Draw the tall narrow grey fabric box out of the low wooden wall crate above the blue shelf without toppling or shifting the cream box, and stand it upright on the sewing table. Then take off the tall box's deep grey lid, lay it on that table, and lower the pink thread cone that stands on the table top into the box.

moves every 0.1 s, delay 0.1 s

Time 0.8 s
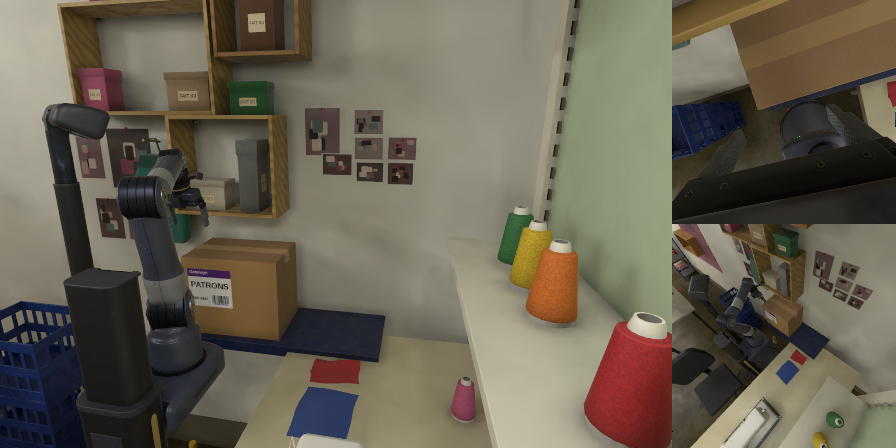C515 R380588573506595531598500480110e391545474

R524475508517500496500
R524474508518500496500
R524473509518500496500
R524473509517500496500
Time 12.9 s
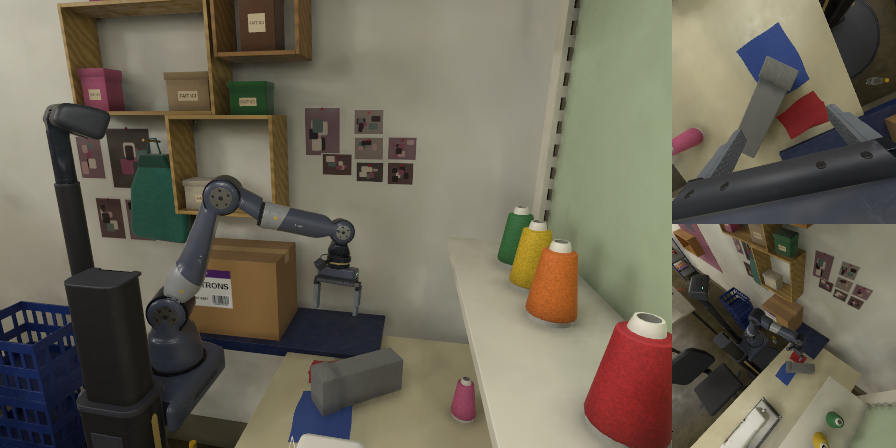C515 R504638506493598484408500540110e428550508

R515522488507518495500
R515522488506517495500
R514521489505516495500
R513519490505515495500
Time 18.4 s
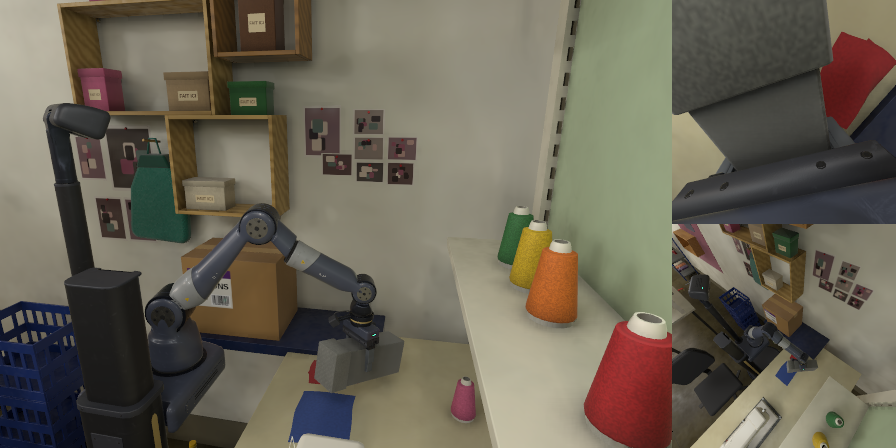C515 R520675501494600494439501579075e453569504

R505486505491487509500
R505486504491487508500
R506486505490487508500
R507487504489487508500
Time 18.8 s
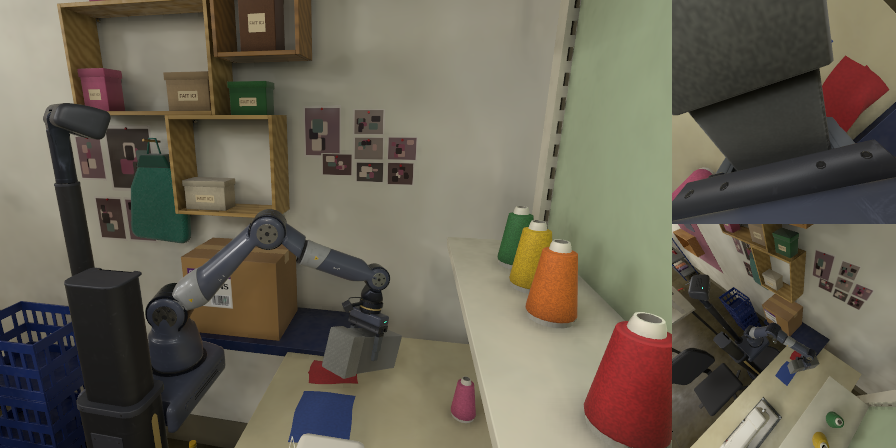C515 R523669503482596479424500565075e457575510

R507488504489487508500
R507489504489487507500
R508489504489487506500
R508489504488487505500
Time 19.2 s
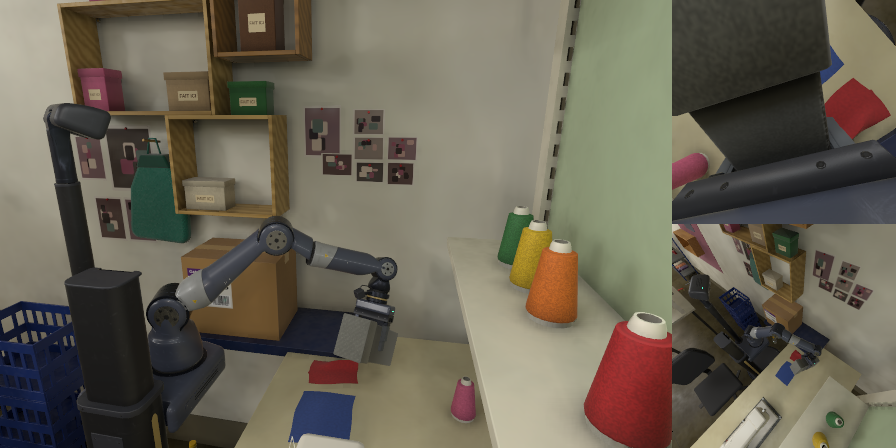C515 R526664505478589460413500549075e461581516

R508490504488487505500
R508491504488487505500
R508492504488487504500
R509492504487487503500
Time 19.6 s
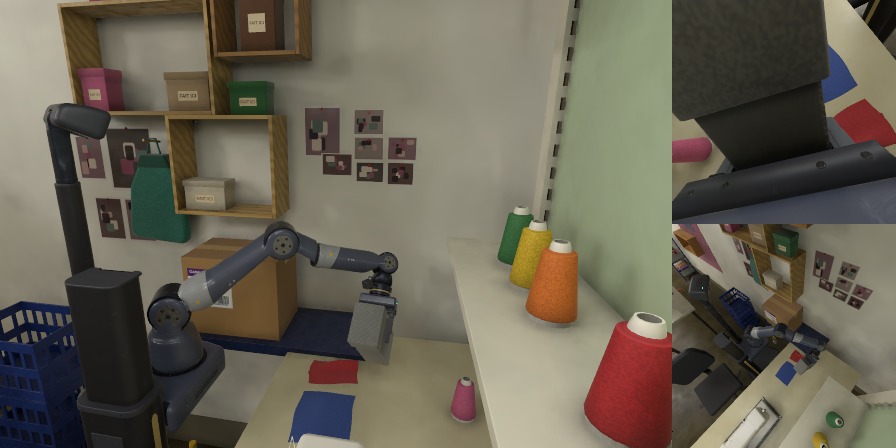C515 R530660506481578440405500530075e463587523

R509492504487487502500
R510494505487487501500
R510495505487487501500
R510495505487487501500
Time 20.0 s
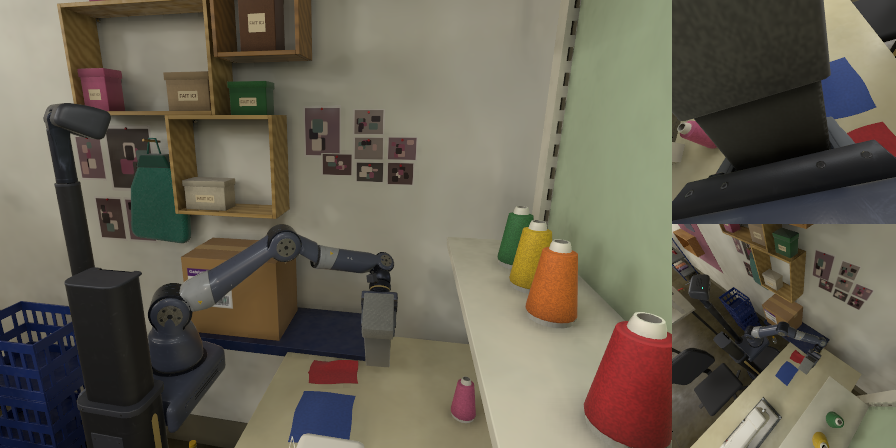C515 R535658508492564424401500510075e463591529

R510496505487487500500
R510497505487487499500
R511498505487486498500
R511501506488487498500
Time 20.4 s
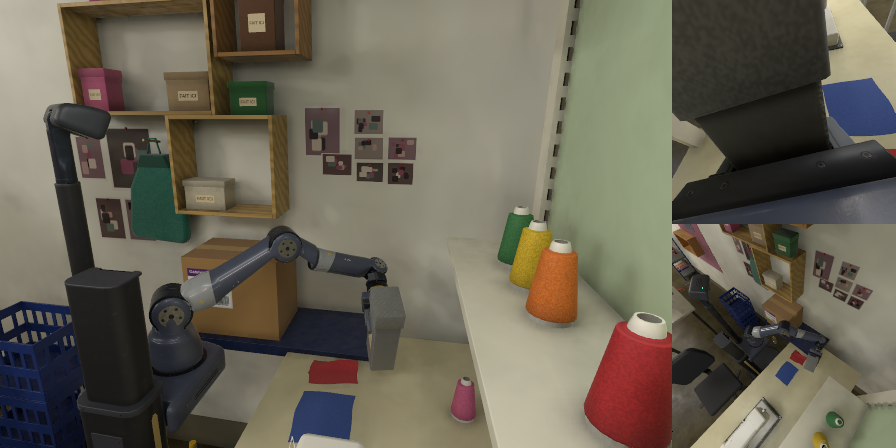C515 R540656511508548413400500490075e462593534

R510504506488487497500
R511506506487487497500
R511507507488487496500
R510507507490488496500
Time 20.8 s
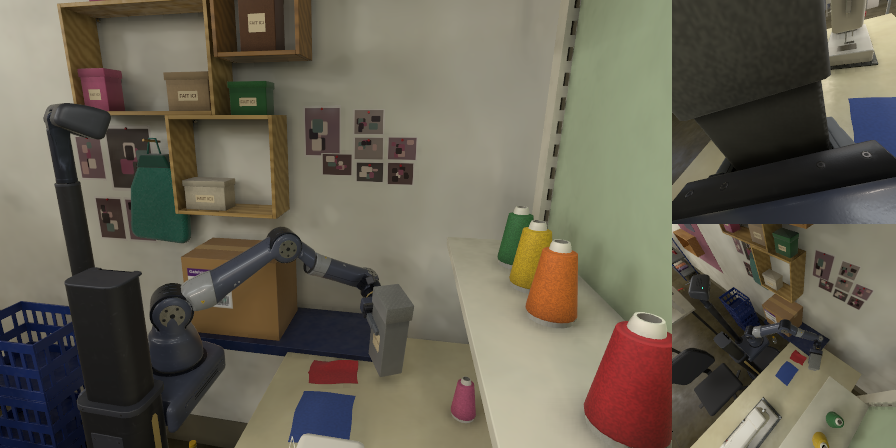C515 R545658514528530409404500471075e462595538

R507506506491490496500
R505504504493493497500
R504502502495495498500
R501501501498497499500
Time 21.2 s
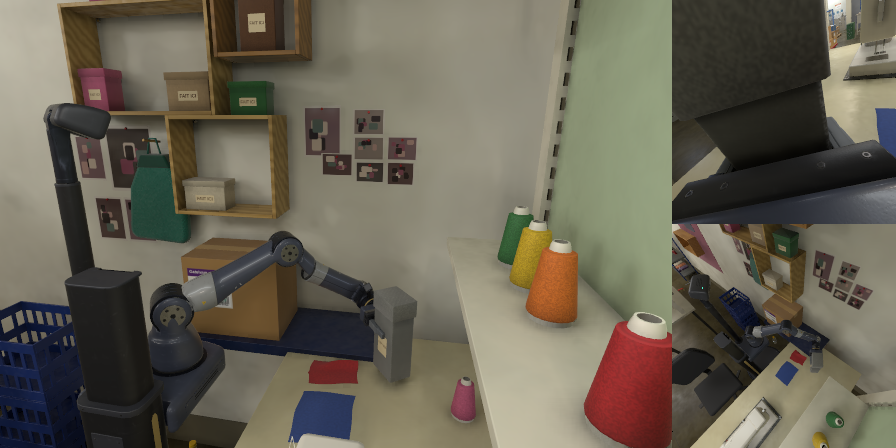C515 R549661516543516411410500457075e463599540

hold
hold
R499499499
hold
hold
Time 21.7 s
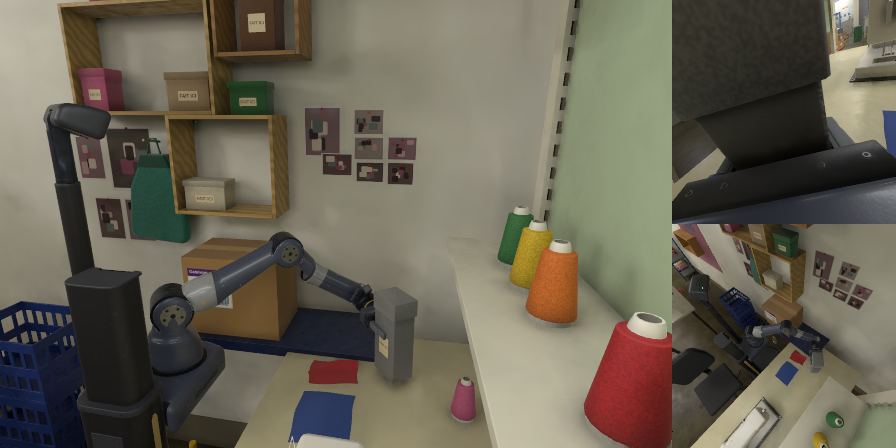C515 R550662517545514412411500454075e463600541

R499499499
R499498498
hold
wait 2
R499505500
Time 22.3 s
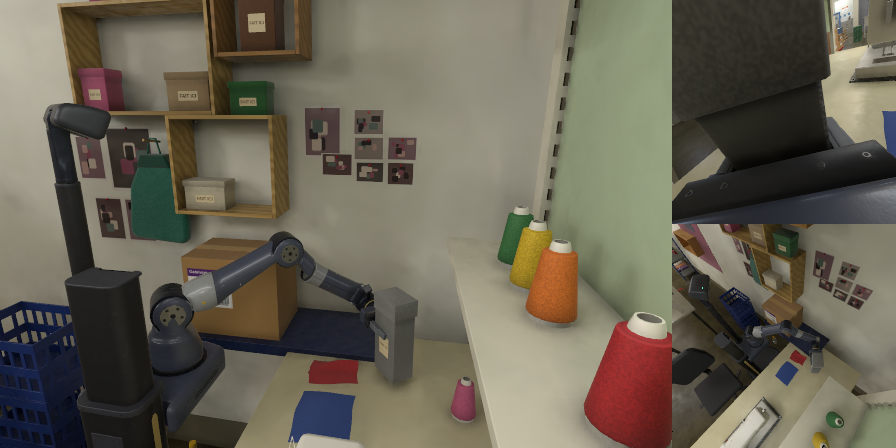C515 R550662516545514412411500454075e463599540

R499511499
R499512499
R499510500
R499508500
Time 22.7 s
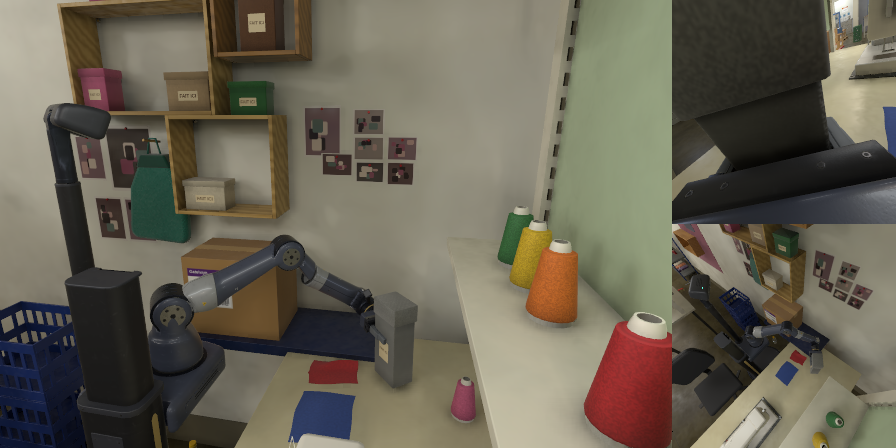C515 R549666516545514412411500454075e464602541

R499506500
R499503500
hold
hold
R498503499500500500517
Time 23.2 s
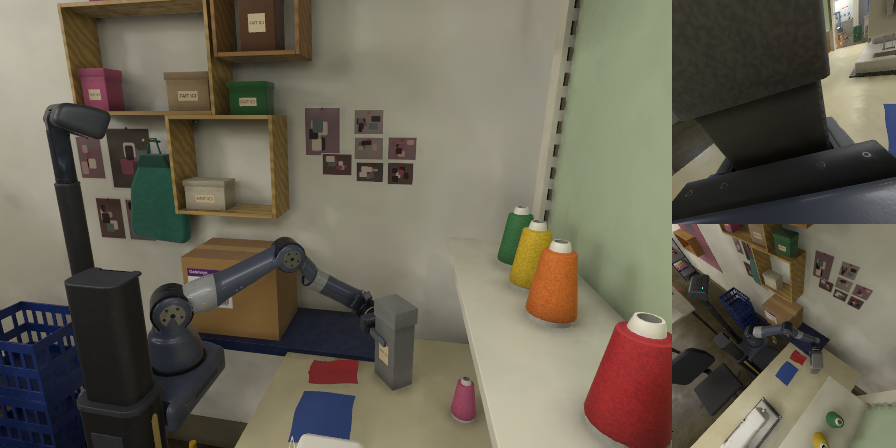C515 R550668516545514412411499454075e464604541

hold
hold
R499498500500500499500
hold
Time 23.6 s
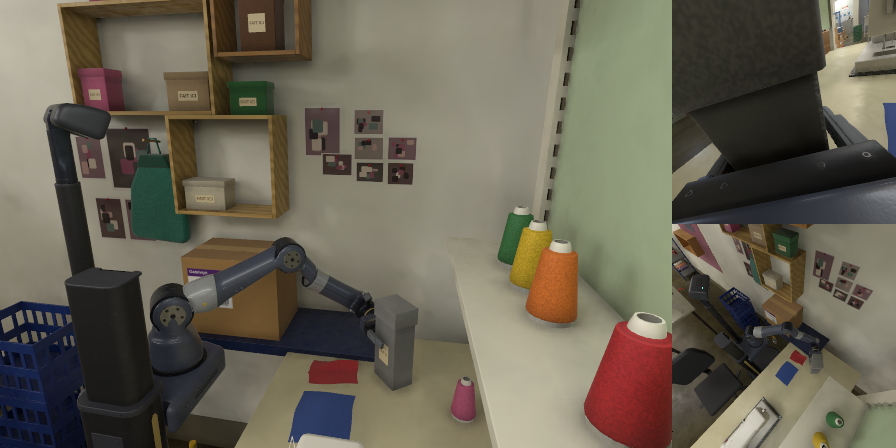C515 R549669516545514412411499454092e464604541

hold
R498496502502500501518
R496491506505500502500
R494485509509500504500
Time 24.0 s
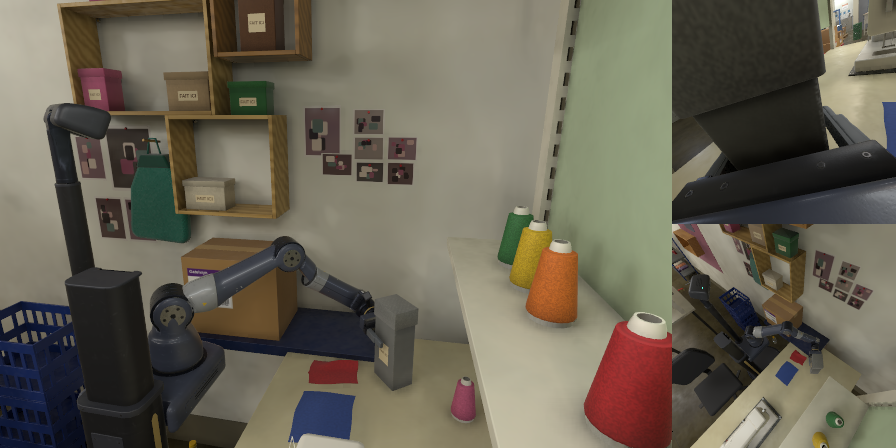C515 R549668517545516412411500454099e464603541

R493481511513500507500
R493479510515500508500
R494481509516500508500
R495483507516500508500
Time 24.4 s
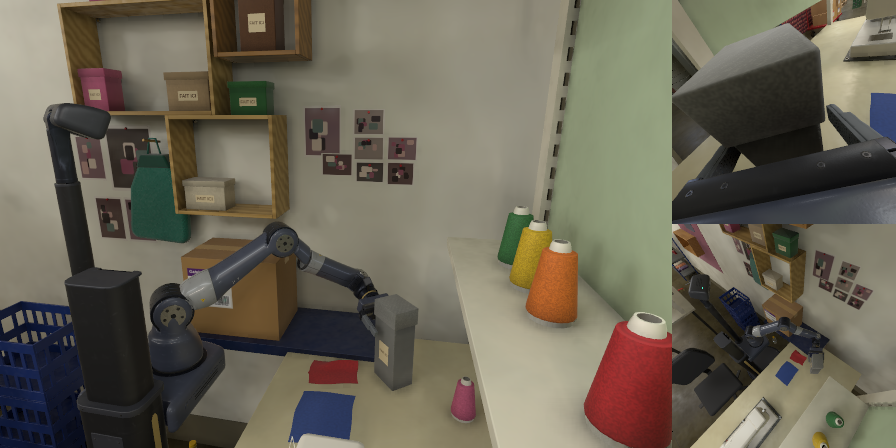C515 R547660522543537417411500454110e459591540

R496486504515500508500
R498487502516500508500
R499488501516501508500
R499489499516500508500
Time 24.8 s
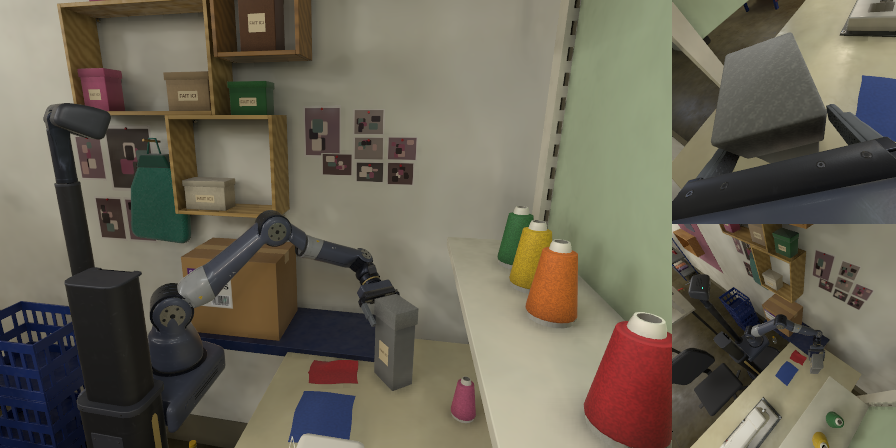C515 R546654524536560429411500454110e455581535

R499491498516500508500
R500491497516500508500
R501493496516500508500
R502493494516500508500
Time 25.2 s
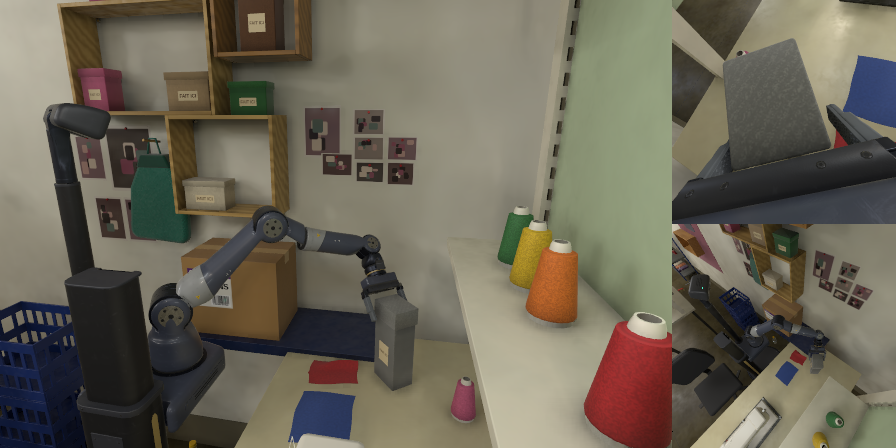C515 R546650523527579446411499454110e454576529

R502494493515500507500
R502494494515500507500
R502495493515500507500
R502496494512500506500
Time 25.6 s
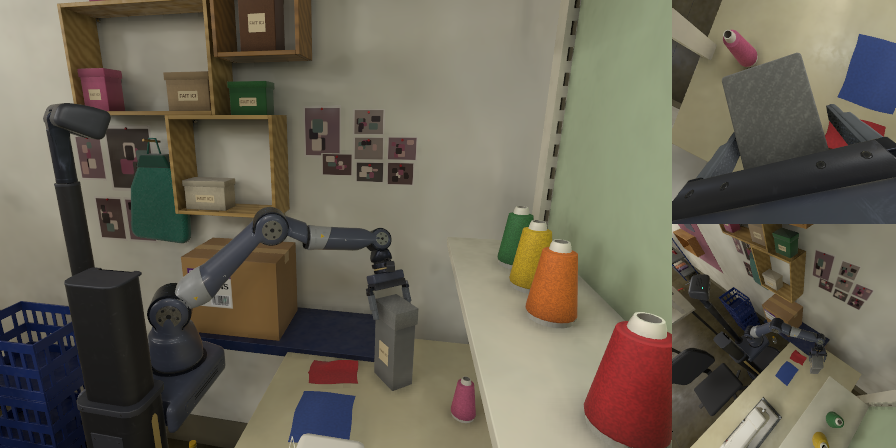C515 R547648520518592466411500454110e455575522

R502497495509500504500
R501498497506500503500
hold
hold
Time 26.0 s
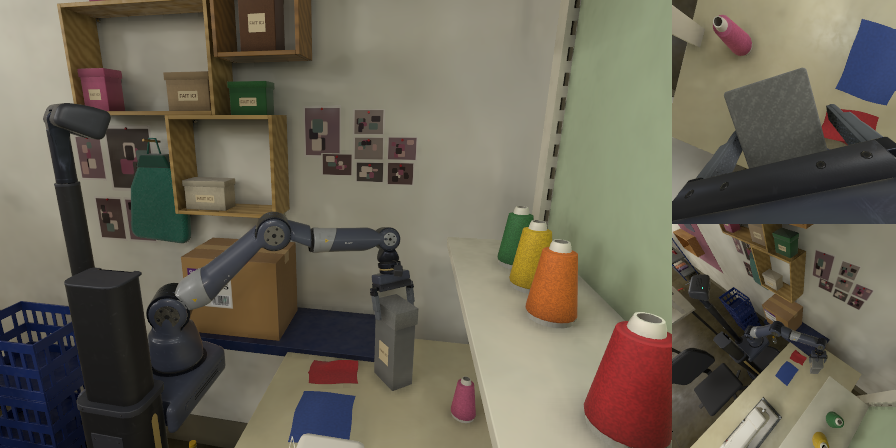C515 R548647518512597477411500454110e458578517

hold
hold
hold
R498500501
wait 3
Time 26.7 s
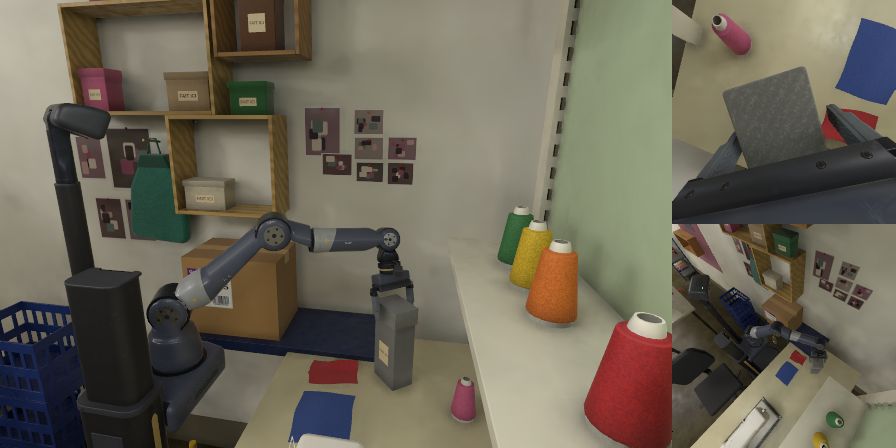C515 R548647519512597477411500454110e458578517

R502499499
R503500498500500500496
hold
R500500499500500500496
hold
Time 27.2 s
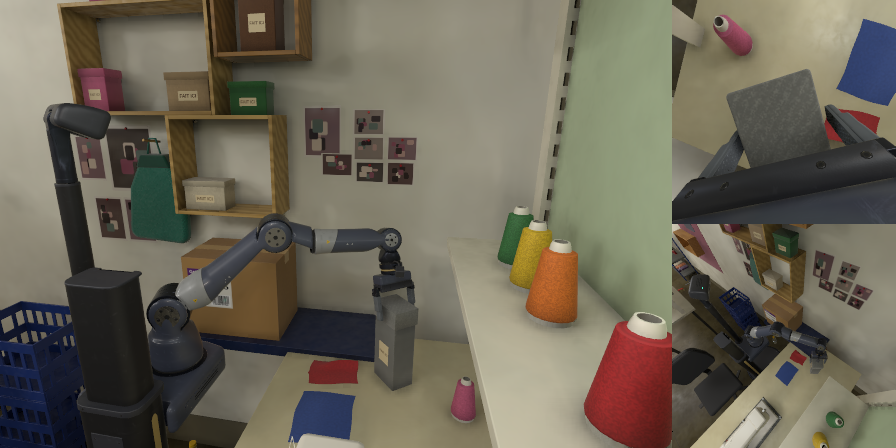C515 R549647518512597477411500454106e459579517

R499499500500500500496
hold
R499499500500500500496
hold
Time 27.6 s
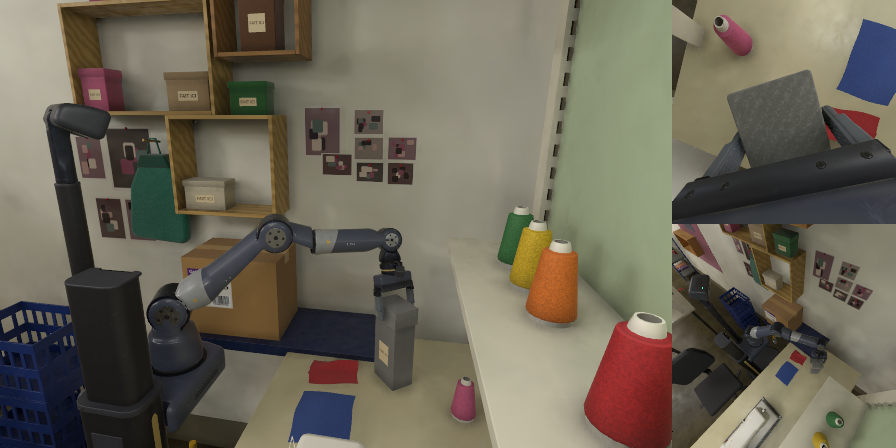C515 R549647518512597477411500454098e459579517

R499500500500500500496
hold
R499499500500500499496
hold
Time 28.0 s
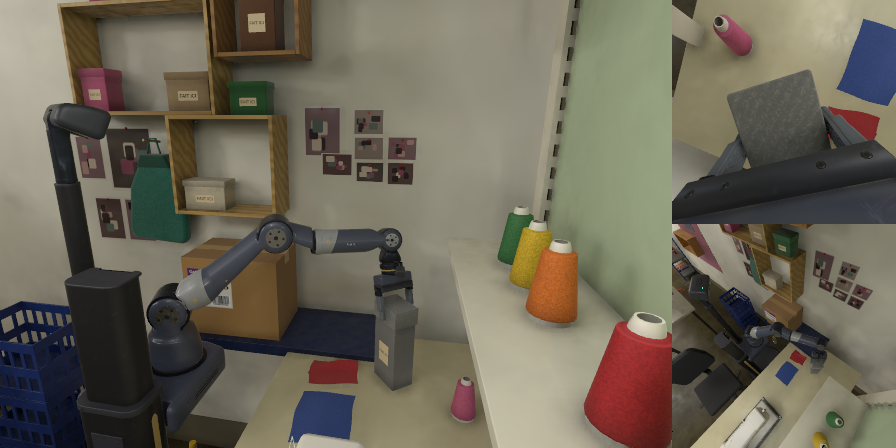C515 R550647518511597477411500454090e459579517

R498499500500500500496
hold
R499499500500500500496
hold
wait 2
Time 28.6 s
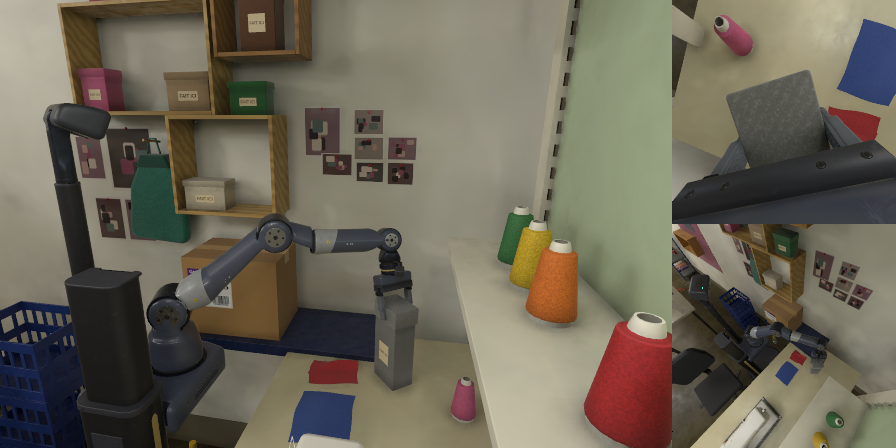C515 R549647518512597477411500454084e459579517

R499490500
R499480500
R498467500
R498459499
R496461490500496500500
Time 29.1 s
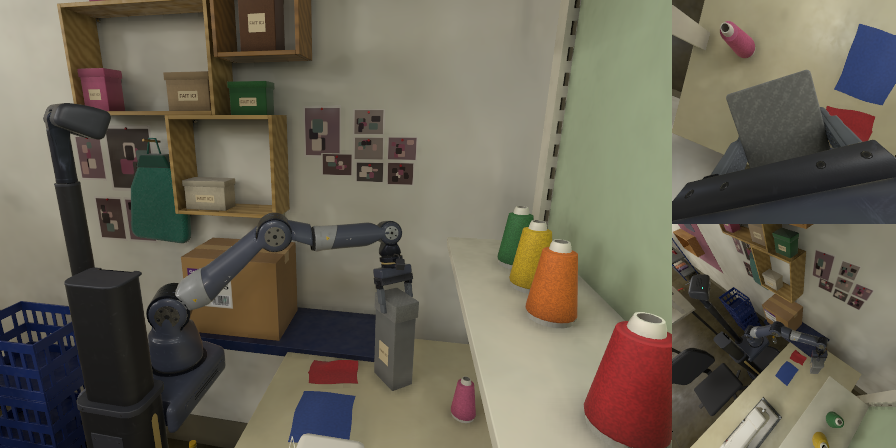C515 R549640518512597477411500454084e459578517

R494471478500491500500
R491484467500487500500
R490494460500484500500
R490498456499482500500
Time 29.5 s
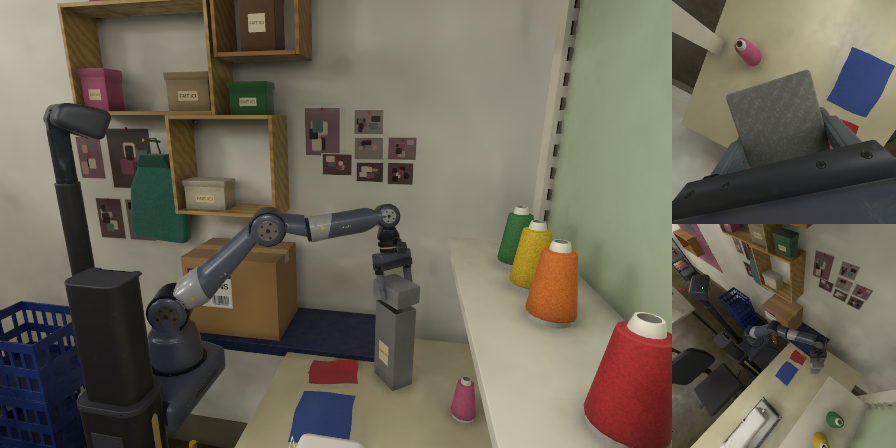C515 R548627510515597479417500444084e454572512

R489498456499482500500
R489499457500482500500
R489499457500482500500
R490500457500482500500
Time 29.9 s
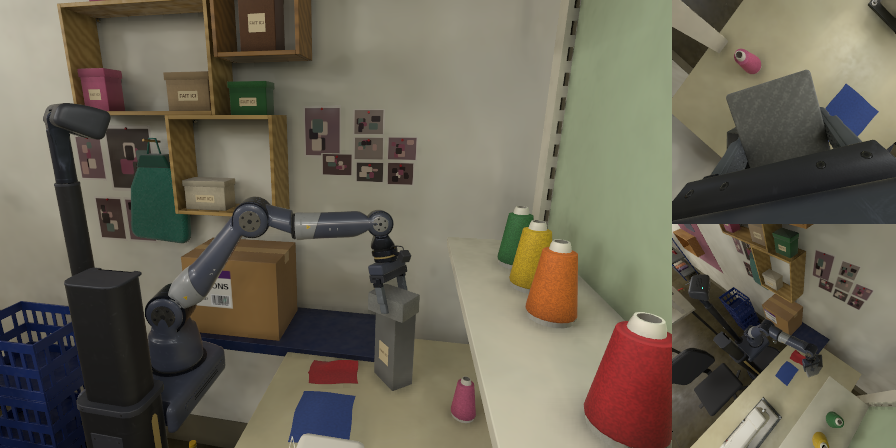C515 R544627490520596483436500423084e447563503

R490502458500482500500
R490514462500483501500
R492527469499485501500
R495540478499487500500
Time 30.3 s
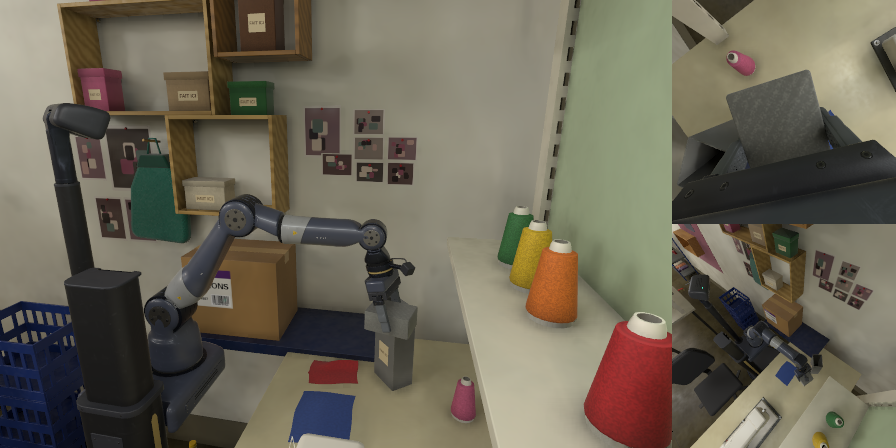C515 R540629472523597489458500409084e443561494

R496547486500490500500
R497549492500493500500
R499551496500494499500
R499551498500495499500
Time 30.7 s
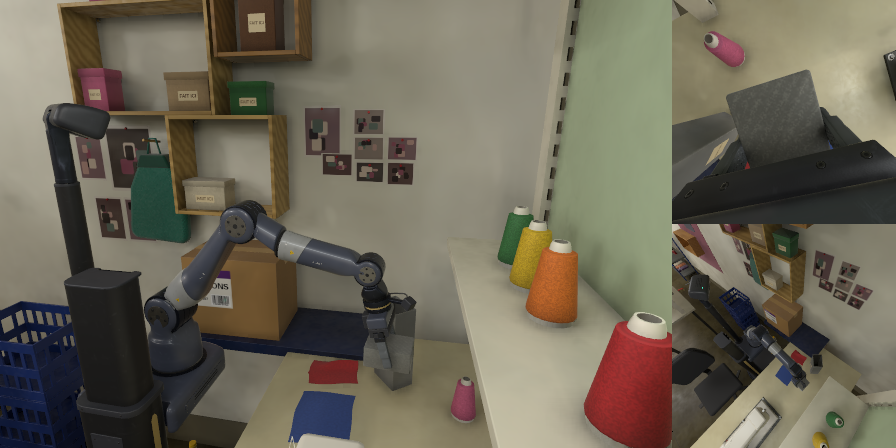C515 R538649465524597493473500404084e446564489

R499552500500495500500
R500551501499496500500
R500551501499496500500
R500546501500496500500
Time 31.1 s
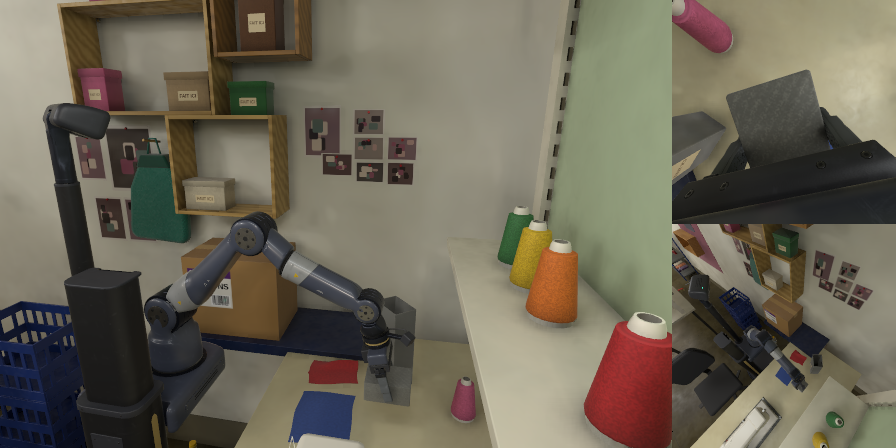C515 R538672464525597494480499402084e452571486

R499542500500497500500
R499535500500498499500
R499529501500498499500
R499520501500498500500
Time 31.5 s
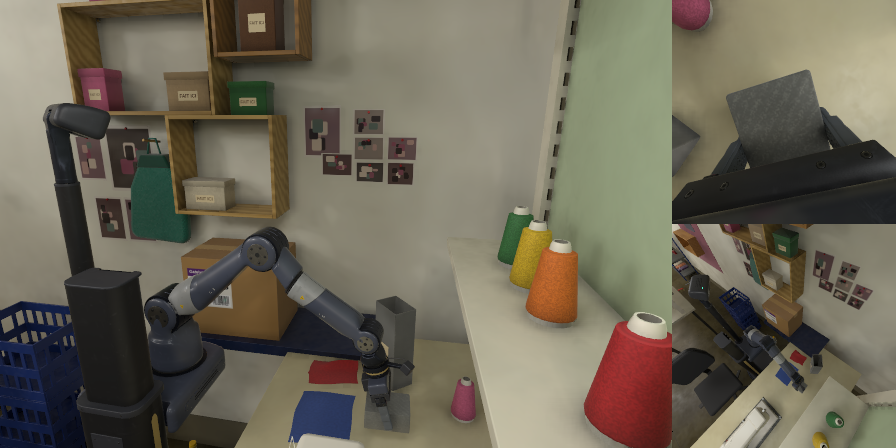C515 R538691464525597495485499401084e459581484

R499515501
R500509500
R499507500500499500500
hold
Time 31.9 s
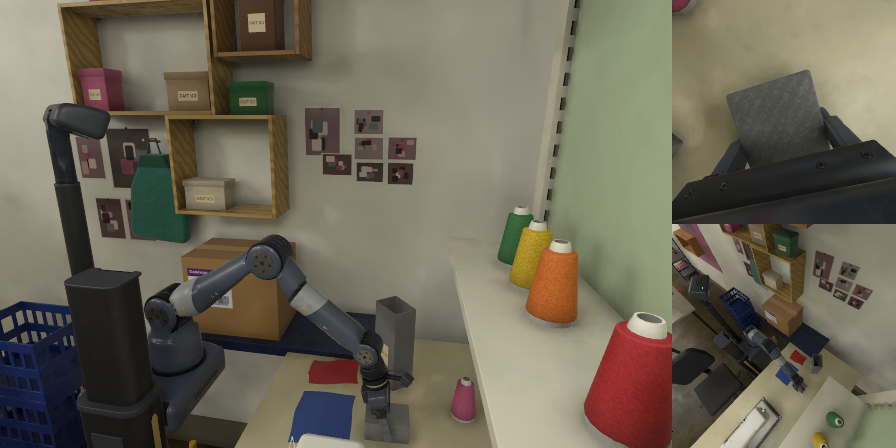C515 R538699464525597496487499401084e462585484

R499501501
R499501501500500500500
hold
hold
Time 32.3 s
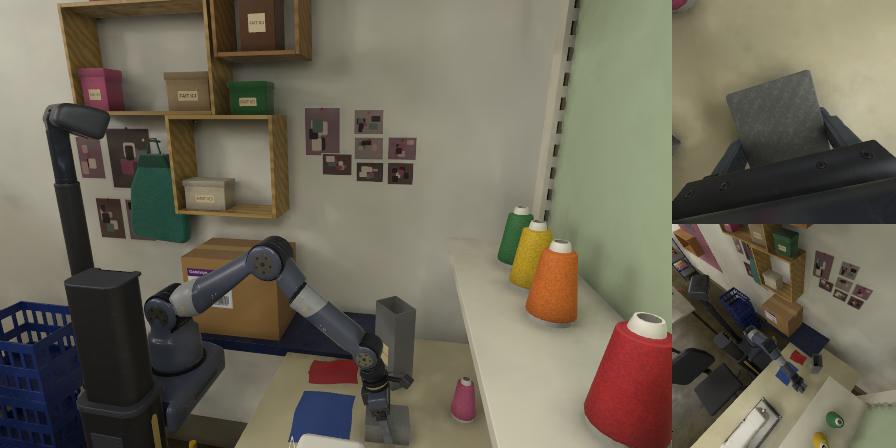C515 R538700464526597497488500401084e462585483

R499500501499500500516
hold
hold
hold
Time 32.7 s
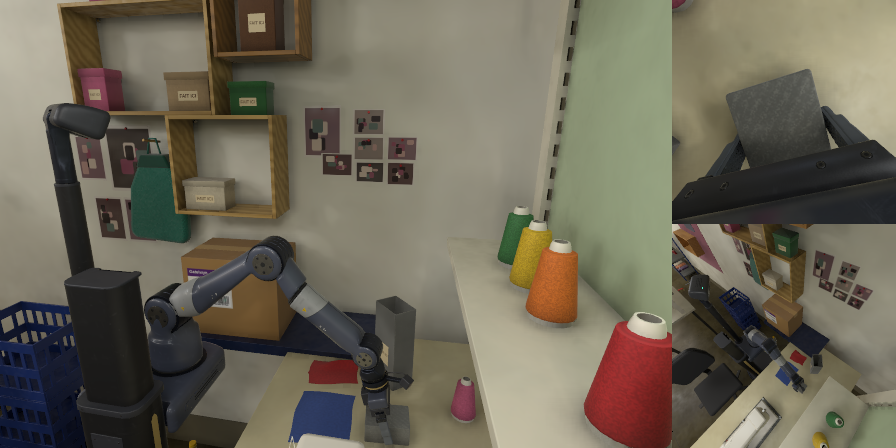C515 R538700464526597496488500401098e462586483

R499497500
R498487500
R498474501500500500496
R499459502
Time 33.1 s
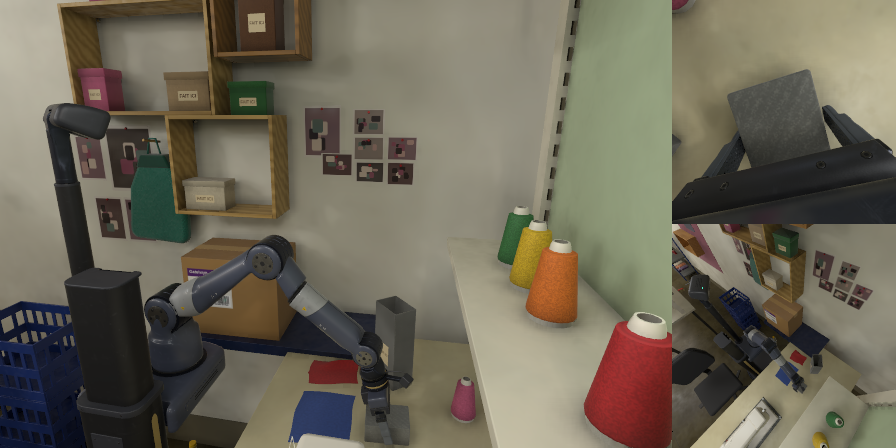C515 R538698464526597496488499401100e461584484

R502450503500500499496
R514451507500500495496
R528457511499500492500
R540467514498500491496
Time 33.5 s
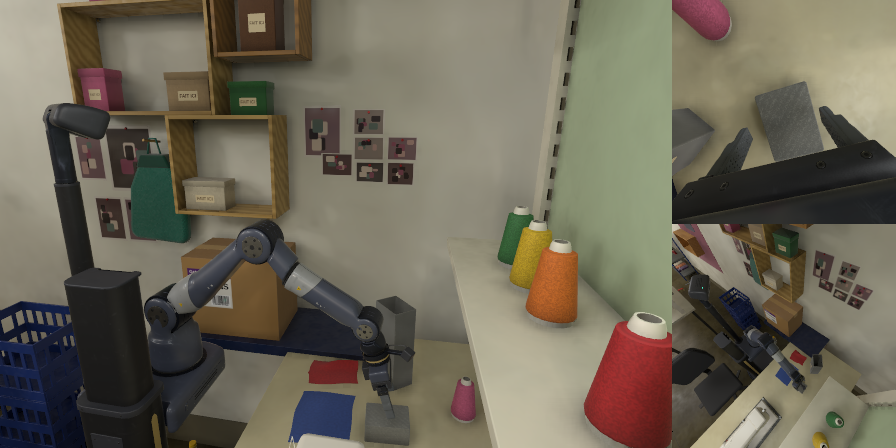C515 R540679466529596496488500401092e455575486

R548477516498500489500
R552486518499499487496
R552490517499499487500
R550492516499500488496
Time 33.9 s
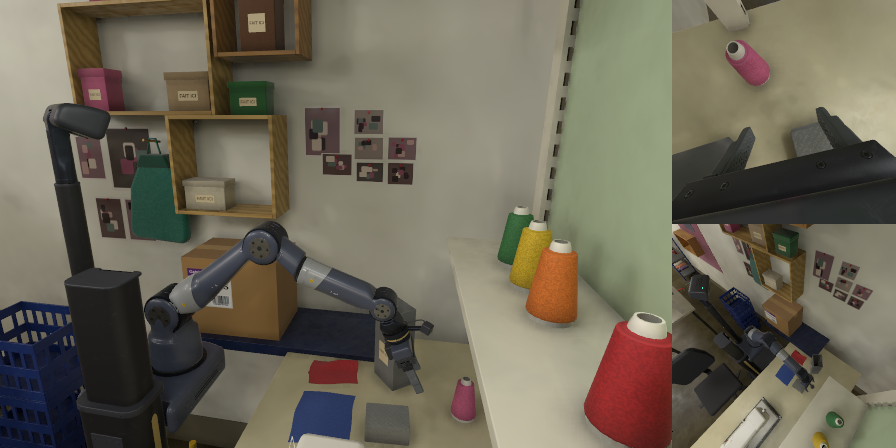C515 R560668472544590494488499401084e459579490

R547493516499500488500
R537494512499500490496
R524496508499500493500
R511497504499500496496
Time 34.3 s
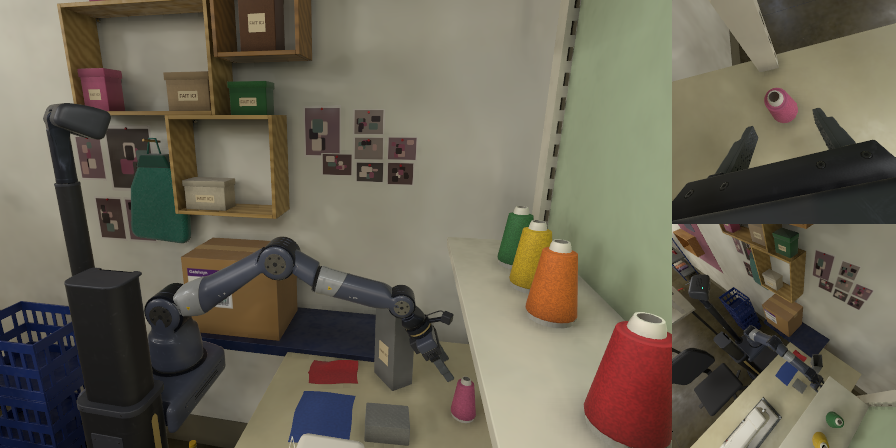C515 R580665479557582493488500401076e466590494

hold
R500499500500500499496
R499499500500500500500
hold
